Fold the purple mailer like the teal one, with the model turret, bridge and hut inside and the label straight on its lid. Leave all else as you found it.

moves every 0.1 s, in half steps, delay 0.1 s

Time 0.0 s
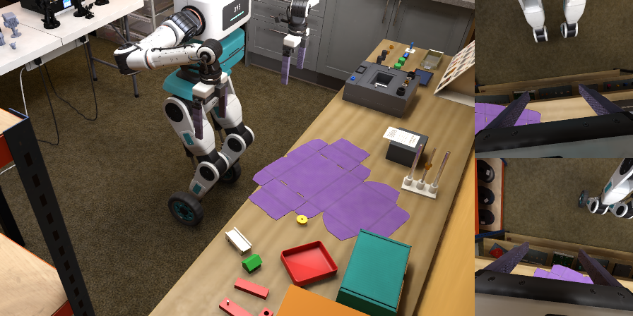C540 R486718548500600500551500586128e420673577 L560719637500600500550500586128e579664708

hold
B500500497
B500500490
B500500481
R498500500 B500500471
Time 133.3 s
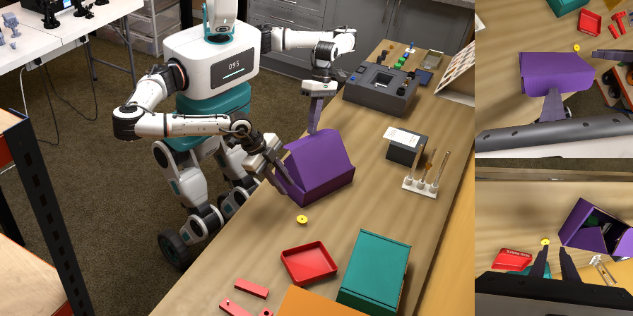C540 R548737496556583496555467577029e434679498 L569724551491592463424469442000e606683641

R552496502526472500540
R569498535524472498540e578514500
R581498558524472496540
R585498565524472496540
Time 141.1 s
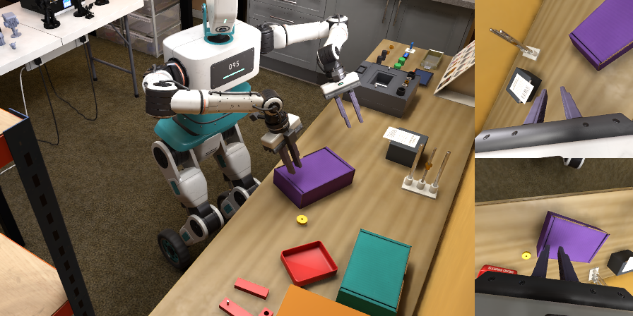C540 R553735518536593500570474566011e456663503 L615734579545581462411543487034e606686677

R459496489507522508500 L541502511512518473500
R477498494504512504500 L541502511512518473500
L543502509512518473500
L543502509512518473500
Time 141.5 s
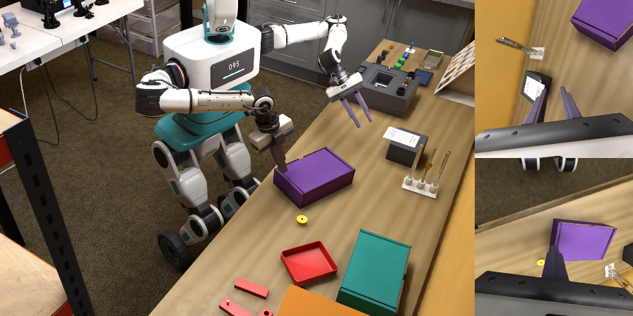C540 R544734515531595500581474553000e450662503 L625735582555574462421561504034e605688680

L541502511512516471500
R500500500 L541502509510518473500
L541500509512518473500
L537500509510516475500
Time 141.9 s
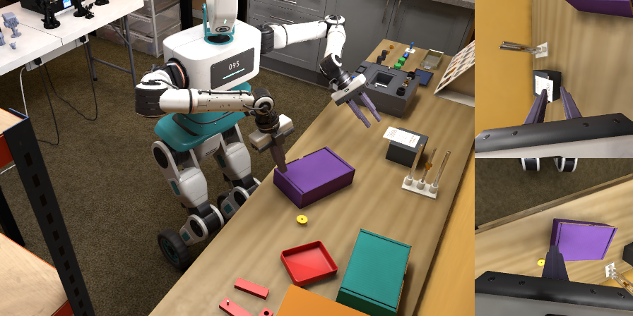C540 R544734515531595500581474552000e450662503 L634736584565565460437575520034e603690685

L529502508508512479500
L518500505505506488500
hold
hold
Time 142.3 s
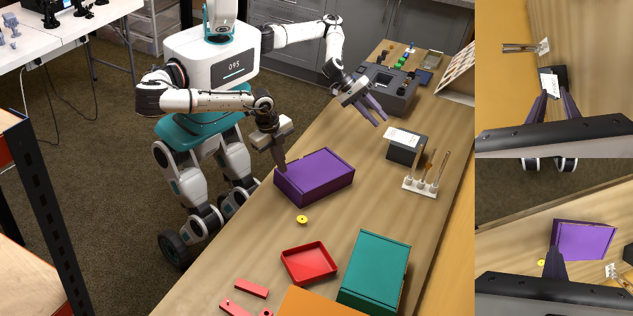C540 R544734515531595500581474553000e450662503 L640736585570557458451582530034e602691688

hold
hold
hold
L498500498
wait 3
